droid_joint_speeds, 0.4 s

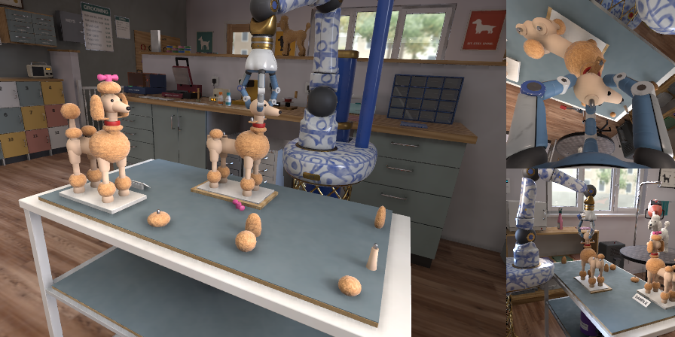R joints -20 0 -36 111 1 69 -105, 399 -92 295, 0 1 -100, 1 100 1, 46, tips 0 -32 145, 26 15 146, -27 16 146. Torso joints 511. Base. Camera 1176 278 385, -85 -42 -31, -45 89 5

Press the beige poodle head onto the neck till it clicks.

[0.00, 0.00, 0.00, 0.00, 0.00, 0.00, 0.00, 0.59, 0.000, -0.033, 0.004, 0.040, 0.023, 0.006, -0.037, 0.021, 0.006, 0.001, 0.000, 0.000, 0.000]
